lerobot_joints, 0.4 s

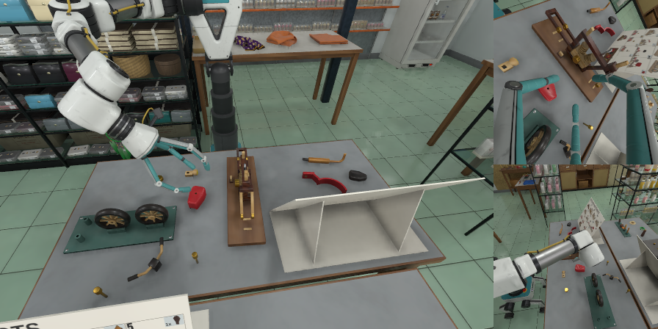R joints 90 35 -98 67 129 -63 0, 706 -113 957, 1 63 -78, 94 27 23, 78, tips 0 -46 200, 39 23 199, -39 22 199. Torso joints 394. Base. Camera 1153 -29 1411, -71 10 -69, 14 99 0
{"j1.pos": 90.4, "j2.pos": 35.5, "j3.pos": -98.3, "j4.pos": 67.3, "j5.pos": 128.9, "j6.pos": -63.2, "j7.pos": -0.3, "grip.pos": 44, "thumb_x.pos": 0.0, "thumb_y.pos": -45.6, "thumb_z.pos": 199.8, "index_x.pos": 39.1, "index_y.pos": 22.7, "index_z.pos": 199.4, "middle_x.pos": -39.4, "middle_y.pos": 22.1, "middle_z.pos": 199.3, "t1.pos": 393.9, "forward.pos": 0.0, "left.pos": 0.0, "turn_left.pos": 0.0}

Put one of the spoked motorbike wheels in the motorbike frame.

{"j1.pos": 99.9, "j2.pos": 29.6, "j3.pos": -112.0, "j4.pos": 63.9, "j5.pos": 125.8, "j6.pos": -66.1, "j7.pos": 46.4, "grip.pos": 45, "thumb_x.pos": 0.0, "thumb_y.pos": -44.9, "thumb_z.pos": 199.0, "index_x.pos": 39.3, "index_y.pos": 22.9, "index_z.pos": 199.4, "middle_x.pos": -39.7, "middle_y.pos": 22.2, "middle_z.pos": 199.4, "t1.pos": 395.9, "forward.pos": 0.0, "left.pos": 0.0, "turn_left.pos": 0.0}
